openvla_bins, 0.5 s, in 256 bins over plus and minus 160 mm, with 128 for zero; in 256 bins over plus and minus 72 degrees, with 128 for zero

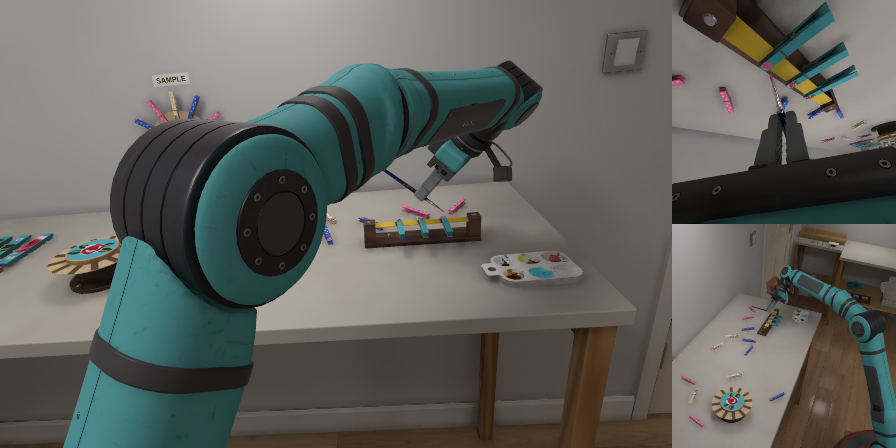R 165 -61 834, -46 63 63, -52 38 -76, 6. Camera 386, -9 -91 -40

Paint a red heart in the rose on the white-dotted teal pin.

180 145 90 136 129 140 0
